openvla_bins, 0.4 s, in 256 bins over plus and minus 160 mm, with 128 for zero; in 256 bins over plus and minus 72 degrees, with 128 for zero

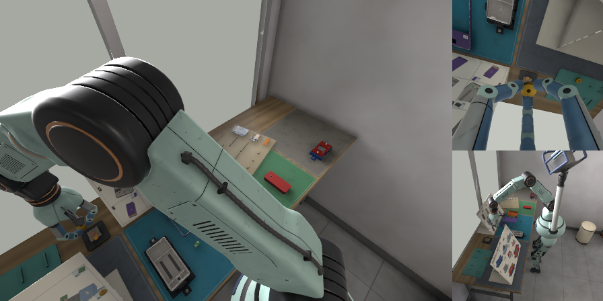R -398 205 564, 1 69 72, -87 36 -34, 18, tips 0 -15 146, 15 10 147, -15 9 146. Base. Camera 768, 0 -69 -72

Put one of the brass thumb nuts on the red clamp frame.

211 100 161 128 122 123 6 128 128 128 128 128 128 128 128 128 128 128 128
